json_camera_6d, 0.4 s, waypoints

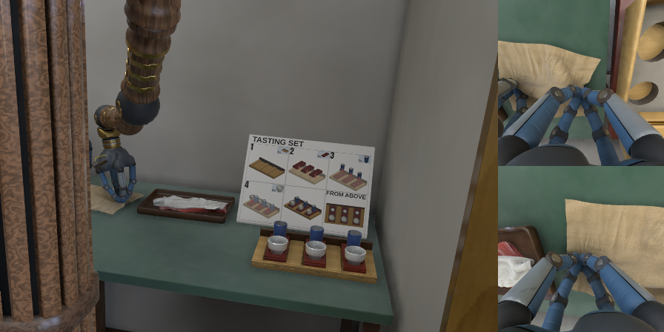R -444 109 1635, 10 96 24, -50 -16 85, 7, tips 0 -13 180, 7 -2 180, 0 14 178, -9 0 178. L -614 51 1660, 0 96 27, -86 14 -48, 2, tips 0 10 180, 11 2 180, -1 -11 180, -11 -2 182. Base. Camera 617, 6 -96 -28
{"right": {"position": [-0.444, 0.109, 1.635], "rotation": [-0.862, 0.209, -0.461, -0.496, -0.160, 0.854], "gripper": 0.007, "thumb": [0.000, -0.013, 0.180], "index": [0.007, -0.002, 0.180], "middle": [0.000, 0.014, 0.178], "ring": [-0.009, 0.000, 0.178]}, "left": {"position": [-0.614, 0.051, 1.660], "rotation": [0.503, 0.231, -0.833, -0.864, 0.136, -0.484], "gripper": 0.002, "thumb": [0.000, 0.010, 0.180], "index": [0.011, 0.002, 0.180], "middle": [-0.001, -0.011, 0.180], "ring": [-0.011, -0.002, 0.182]}, "base": [0.000, 0.000, 0.000]}

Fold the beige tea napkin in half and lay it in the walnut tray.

{"right": {"position": [-0.443, 0.092, 1.630], "rotation": [-0.856, 0.205, -0.474, -0.507, -0.163, 0.846], "gripper": 0.000, "thumb": [0.000, 0.004, 0.170], "index": [-0.015, 0.000, 0.165], "middle": [0.000, -0.006, 0.166], "ring": [0.010, 0.000, 0.165]}, "left": {"position": [-0.612, 0.044, 1.657], "rotation": [0.503, 0.242, -0.829, -0.864, 0.128, -0.487], "gripper": 0.000, "thumb": [0.000, -0.006, 0.171], "index": [-0.010, 0.000, 0.166], "middle": [0.000, 0.011, 0.166], "ring": [0.013, 0.000, 0.166]}, "base": [0.000, 0.000, 0.001]}
